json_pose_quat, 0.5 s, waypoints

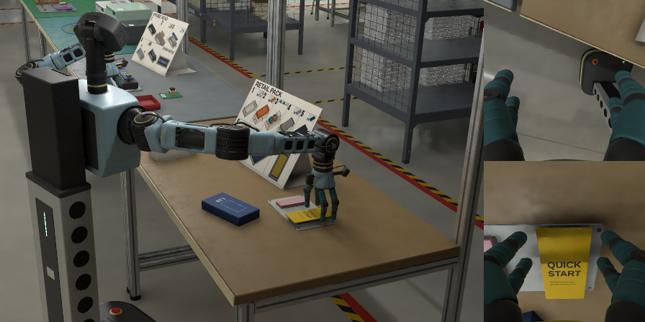R 454 -579 31, -1 0 -100, -35 -94 0, 84, tips 19 -50 131, 19 50 132, -19 50 131, -19 -50 131. L 330 385 198, 0 0 -100, 0 -100 0, 112, tips 19 66 131, 19 -66 131, -19 -66 131, -19 66 131. Base. Camera -1027 -1796 962, 64 67 -38, 73 -68 1
{"right": {"position": [0.454, -0.579, 0.031], "rotation": [0.002, 0.984, -0.179, -0.002], "gripper": 0.084, "thumb": [0.019, -0.050, 0.131], "index": [0.019, 0.050, 0.132], "middle": [-0.019, 0.050, 0.131], "ring": [-0.019, -0.050, 0.131]}, "left": {"position": [0.330, 0.385, 0.198], "rotation": [0.000, 1.000, 0.000, -0.001], "gripper": 0.112, "thumb": [0.019, 0.066, 0.131], "index": [0.019, -0.066, 0.131], "middle": [-0.019, -0.066, 0.131], "ring": [-0.019, 0.066, 0.131]}, "base": [0.000, 0.000, 0.000]}

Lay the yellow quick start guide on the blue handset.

{"right": {"position": [0.453, -0.579, 0.023], "rotation": [0.002, 0.984, -0.179, -0.003], "index": [0.019, 0.049, 0.131]}, "left": {"position": [0.330, 0.386, 0.198]}}
